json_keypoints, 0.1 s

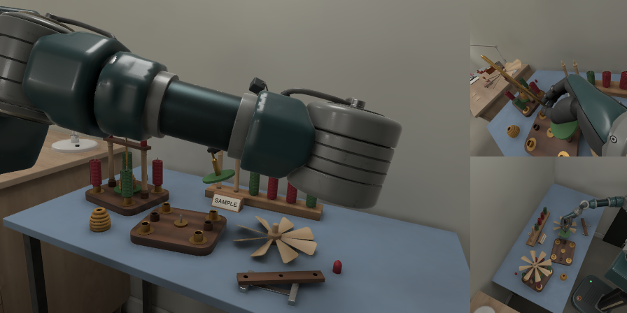R 492 -52 1036, -42 76 -50, 88 48 -1, 0, tips 16 39 124, 24 54 126, 6 54 125, -10 43 56, -22 42 51. Base. Camera -104 -580 1248, 76 59 -28, 62 -78 6
{"arm": {"points": [541.7, -142.5, 1096.0, 482.8, -56.6, 1035.7, 500.7, -46.8, 1035.6], "thumb": [15.7, 38.7, 124.1], "index": [23.6, 54.1, 125.7], "middle": [6.3, 54.1, 125.0], "ring": [-10.0, 43.2, 55.7], "little": [-22.0, 42.2, 50.9]}, "base": [0.0, 0.0, 0.000]}

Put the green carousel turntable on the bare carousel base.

{"arm": {"points": [535.6, -114.1, 1059.6, 464.0, -29.7, 1012.3, 480.8, -18.0, 1012.1], "thumb": [18.2, 52.9, 119.0], "index": [21.8, 46.2, 121.9], "middle": [5.4, 47.6, 122.2], "ring": [-10.1, 43.5, 55.6], "little": [-21.7, 42.2, 50.8]}, "base": [0.2, 0.0, 0.000]}
